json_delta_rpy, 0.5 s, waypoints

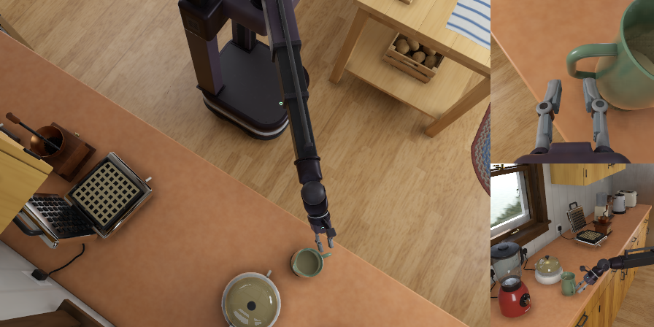R 716 -724 68, 64 -50 -58, -59 -80 5, 23. Camera 558 -941 1319, -16 24 -96, 84 54 -1

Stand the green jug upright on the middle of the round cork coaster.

{"arm": {"position": {"x": -69.3, "y": 55.6, "z": -0.6}, "rotation": {"roll": 0.1, "pitch": -0.2, "yaw": 0.0}, "grip": 1.00}}
